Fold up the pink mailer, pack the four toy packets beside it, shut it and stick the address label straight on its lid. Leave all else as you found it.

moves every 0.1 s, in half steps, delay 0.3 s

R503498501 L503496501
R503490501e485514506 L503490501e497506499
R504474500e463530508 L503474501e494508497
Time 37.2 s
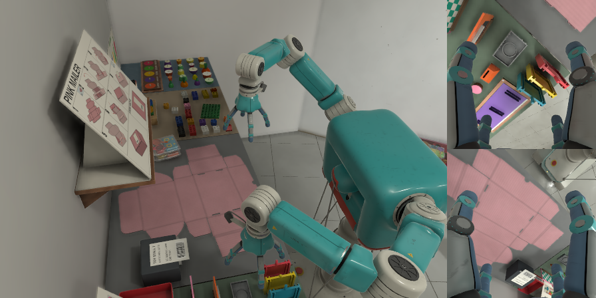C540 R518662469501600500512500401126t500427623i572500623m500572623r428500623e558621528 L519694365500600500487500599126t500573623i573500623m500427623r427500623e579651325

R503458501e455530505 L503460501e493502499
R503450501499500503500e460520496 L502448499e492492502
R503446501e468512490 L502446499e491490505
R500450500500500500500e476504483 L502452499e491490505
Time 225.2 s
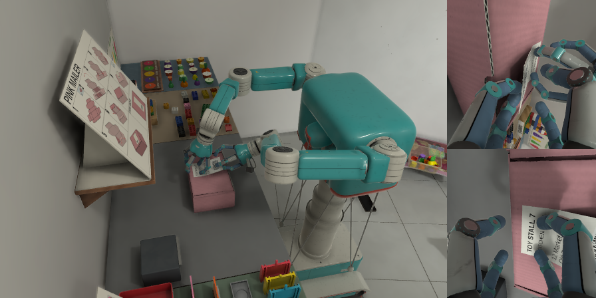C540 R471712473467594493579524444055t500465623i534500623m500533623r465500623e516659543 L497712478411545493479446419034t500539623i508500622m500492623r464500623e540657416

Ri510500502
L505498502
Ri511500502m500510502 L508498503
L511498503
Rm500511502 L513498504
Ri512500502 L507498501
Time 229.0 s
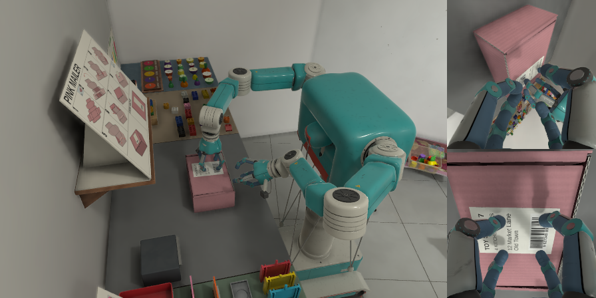C540 R487713476496600500583503444058t500465623i536500624m500536624r465500623e516660543 L515702449427559533442470425034t500539623i508500622m500492622r464500623e568647364

hold
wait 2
Le503526492
Le505552484
Re501508502 Le504562487
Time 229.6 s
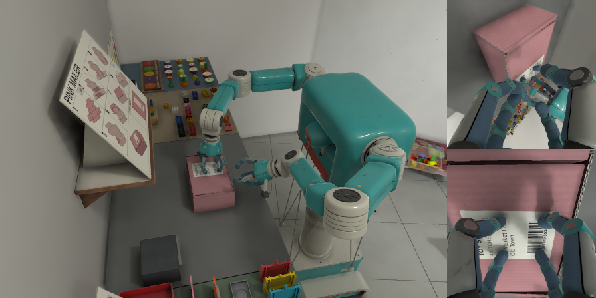C540 R487715476497600500583502444057t500465623i535500623m500535623r465500623e516661543 L516702449426559533442469425034t500539623i508500622m500492622r464500623e568647364

Ri499500500 L500498500e505562488
Le505564493
Le506566495
Rt500500499 Le507566496
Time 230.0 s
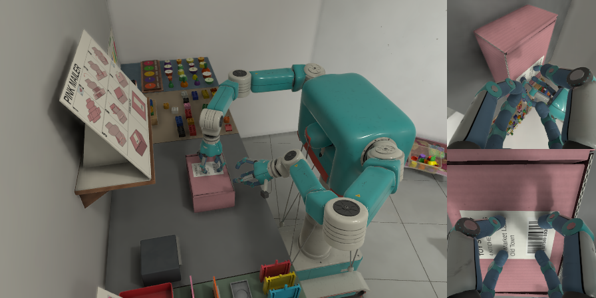C540 R487715476497600500583502444057t500465623i535500623m500535623r465500623e516662544 L516702449427559533442470425034t500539623i508500622m500492622r464500623e568655362

Ri499500501 Le505562502
R502490504t500491500i508500501m500509501r490500501 L503496492t500498500i526500502m500474501r498500500e512546498
R501452511501500502500t500483501i519500501m500520500r479500500 L508490480t500499500i531500501m500470500r497500500e522512486
R501430533499500507500i518500500m500518500 L511484474m500473500e529490478
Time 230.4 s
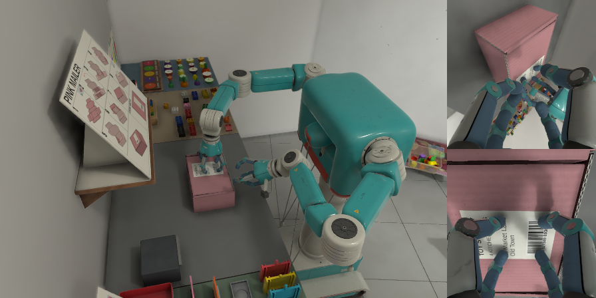C540 R487715476497600499583502444057t500465623i535500623m500535623r465500623e516662544 L516702449427559533442470425034t500539623i508500622m500492622r464500623e570669361

R505444570498500510500t500491500i511500499m500510499r490500499 L515482472e533482476
R503466593498500510500i503500499r498500499 L512484471m500494500
R501476598498500510500r501500500e503482606 L510484472e535508480
R501476594498500510500 L512484476e531574495
